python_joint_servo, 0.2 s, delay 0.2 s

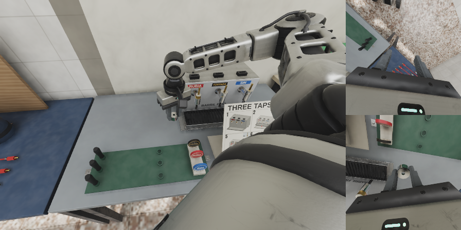R joints 98 69 -114 117 85 -74 60, 373 -300 945, 0 0 -100, 21 98 0, 31. L joints 116 78 -88 121 110 -111 46, 320 330 1159, 1 0 -100, 0 100 0, 61. Torso joints 469. Base. Head -42 47. Camera 100 -53 1341, 51 -45 -73, -66 -75 0
right.servo_j([1.718, 1.208, -1.988, 2.047, 1.489, -1.295, 1.050])
right.gripper.move(0.031)
left.servo_j([2.030, 1.368, -1.533, 2.109, 1.914, -1.930, 0.804])
left.gripper.move(0.061)
torso.move(0.469)
base.move(0.000, 0.000, 0.000)
head.move(-0.726, 0.821)

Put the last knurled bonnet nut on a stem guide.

right.servo_j([1.793, 1.373, -1.909, 1.876, 1.578, -1.445, 0.544])
right.gripper.move(0.000)
head.move(-0.723, 0.821)
